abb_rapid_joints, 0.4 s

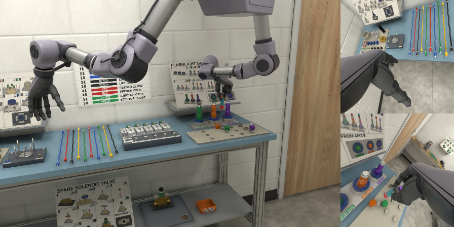R joints -15 6 101 -27 -101 112, 260 -411 1050, 0 1 -100, -39 -92 -1, 5, tips 14 32 125, 21 59 126, 5 44 63, -12 42 56, -28 40 52. L joints 17 27 85 26 -87 3, 491 451 1140, -37 -5 -93, -93 -7 37, 96, tips 15 12 123, 26 -105 124, 5 -106 125, -16 -106 122, -40 -102 103. Torso joints 780. Base. Camera -441 945 1402, 60 -75 -28, -79 -61 -3
T_ROB_R: MoveAbsJ [-15.4,6.4,101.0,-27.3,-100.6,112.0], vmax, fine, tool0;
T_ROB_R: g_MoveTo 5.0;
T_ROB_R: Set_thumb [13.7,31.6,124.5];
T_ROB_R: Set_index [21.5,58.8,125.7];
T_ROB_R: Set_middle [5.0,44.4,63.0];
T_ROB_R: Set_ring [-11.7,42.2,55.9];
T_ROB_R: Set_little [-27.6,39.7,51.6];
T_ROB_L: MoveAbsJ [17.5,26.8,84.7,26.4,-87.3,2.6], vmax, fine, tool0;
T_ROB_L: g_MoveTo 96.0;
T_ROB_L: Set_thumb [15.0,12.0,123.1];
T_ROB_L: Set_index [25.9,-105.4,124.4];
T_ROB_L: Set_middle [5.0,-106.2,125.3];
T_ROB_L: Set_ring [-16.1,-106.3,121.7];
T_ROB_L: Set_little [-39.7,-102.0,103.2];
Set_torso [780.3];
Set_base [0.0,0.0,0.0];

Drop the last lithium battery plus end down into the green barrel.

T_ROB_R: MoveAbsJ [-3.4,3.2,93.8,-33.2,-94.1,94.6], vmax, fine, tool0;
T_ROB_R: g_MoveTo 0.0;
T_ROB_R: Set_thumb [16.3,42.8,121.7];
T_ROB_R: Set_index [20.5,48.1,121.9];
T_ROB_R: Set_middle [5.0,44.4,62.9];
T_ROB_R: Set_ring [-11.6,42.3,55.8];
T_ROB_R: Set_little [-27.4,39.8,51.5];
T_ROB_L: MoveAbsJ [17.5,26.8,84.6,26.5,-87.3,2.6], vmax, fine, tool0;
Set_base [0.0,0.1,0.0];
